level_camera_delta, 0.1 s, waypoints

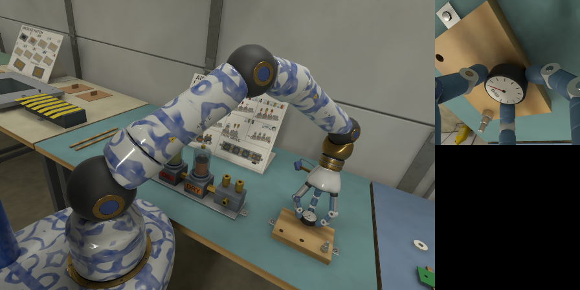R 322 466 492, -13 96 -25, 99 14 1, 43, tips 0 -31 147, 25 15 147, -25 14 147. Base. Camera 510, 6 48 87, 99 -13 0

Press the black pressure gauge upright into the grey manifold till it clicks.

R500499500500500500482t500516494i479488491m518490491 B500500500
